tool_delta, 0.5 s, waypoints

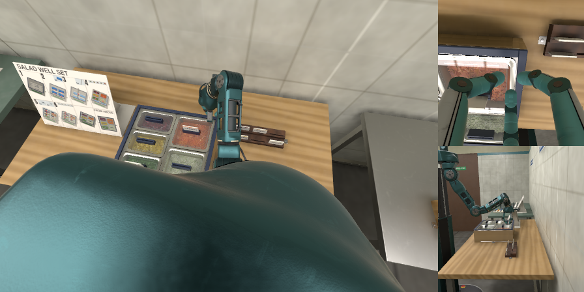R -29 664 436, -2 100 -2, 79 0 -61, 22, tips 0 -19 152, 16 9 152, -17 10 153. Base. Camera 846, 0 91 41, 100 0 0

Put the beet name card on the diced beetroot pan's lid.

R609602576500503506500t500500500i500500500m500500500 B500500500
